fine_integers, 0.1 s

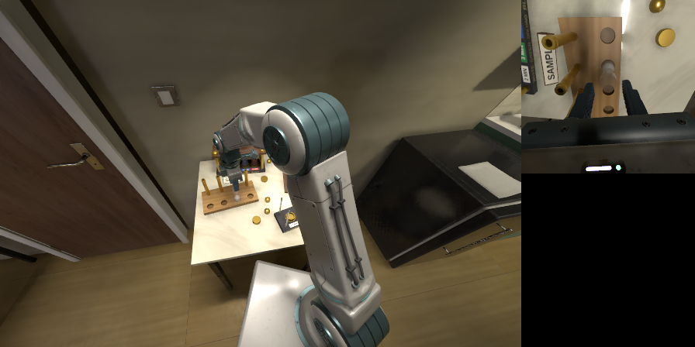R 416 369 131, 0 0 -100, -83 -56 1, 40. Base. Head 13 48. Camera 0 167 693, 65 15 -74, 22 -98 0
41553,36898,13072,27717,-14672,-35,3986,0,0,0,2191,8359

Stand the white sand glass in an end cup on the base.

41564,36919,12402,27717,-14656,-55,3987,24,0,6,2189,8360
